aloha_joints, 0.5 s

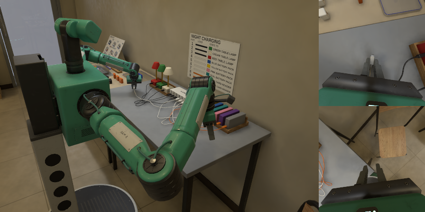R joints 122 90 -101 125 -92 102 -112, 427 -485 217, 21 -14 -97, -57 -82 0, 25. L joints 102 68 -119 104 61 -81 109, 577 529 31, 19 46 -87, 92 -39 -1, 12. Torso joints 541. Base. Camera -145 -1023 723, 47 76 -45, 85 -52 1
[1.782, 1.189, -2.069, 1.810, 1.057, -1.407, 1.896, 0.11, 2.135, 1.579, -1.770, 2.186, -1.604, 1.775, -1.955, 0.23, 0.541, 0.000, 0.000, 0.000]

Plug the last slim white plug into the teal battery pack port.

[1.955, 1.187, -2.019, 1.959, 1.158, -1.564, 1.822, 0.01, 2.139, 1.576, -1.766, 2.183, -1.599, 1.782, -1.956, 0.23, 0.538, 0.000, 0.000, 0.000]
